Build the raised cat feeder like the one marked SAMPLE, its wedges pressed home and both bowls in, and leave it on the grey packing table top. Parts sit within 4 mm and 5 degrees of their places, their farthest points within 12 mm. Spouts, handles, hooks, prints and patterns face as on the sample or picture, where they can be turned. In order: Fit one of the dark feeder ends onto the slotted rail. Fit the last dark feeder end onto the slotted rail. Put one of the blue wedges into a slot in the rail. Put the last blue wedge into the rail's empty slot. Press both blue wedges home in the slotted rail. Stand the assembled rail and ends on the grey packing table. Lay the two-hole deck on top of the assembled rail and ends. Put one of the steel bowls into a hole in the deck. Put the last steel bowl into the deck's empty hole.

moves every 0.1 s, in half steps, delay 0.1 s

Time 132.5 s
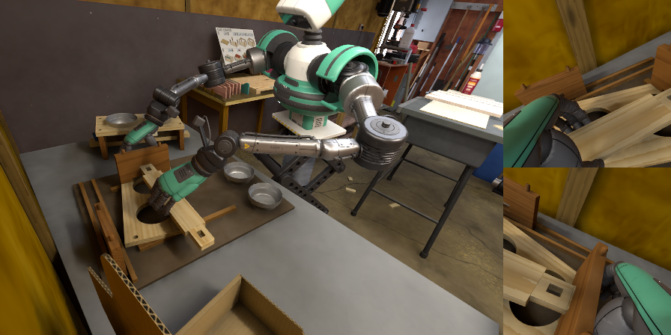C532 R425608411510598484417499444062t514508624i521585626m504585625r488585621l472588609e464558515 L458604372478593530581501559046t515483624i521422625m504423625r488424622l473425610e574552371

R504500495 L481498523
Rt502500500 L482498525
L482498525
L482498525
Rt503499500 L481498523
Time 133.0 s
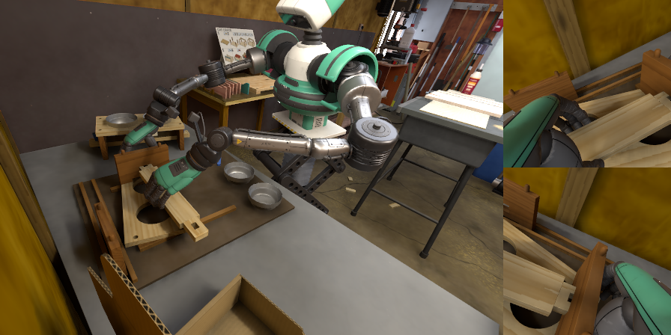C532 R425608411510598484417499445062t514508624i520585626m504585625r488585621l472588609e465558515 L454604378477593529581501559046t515483624i520422625m504423625r488424622l473425610e570554372

Ri501501499 L484498520
L487498519e487498501
hold
R503498497
Rt505501501i501501501
